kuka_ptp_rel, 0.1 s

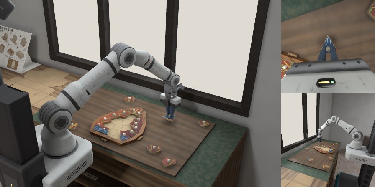R joints 20 56 75 -1 49 -10, 678 -232 799, 0 -1 -100, -18 -98 1, 13. Torso joints 476. Base. Camera -787 -958 1849, 74 46 -49, 53 -85 0

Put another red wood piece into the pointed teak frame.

PTP_REL {A1 -0.28, A2 -3.52, A3 5.59, A4 0.04, A5 -2.16, A6 -8.31}
GRIP(6.1)
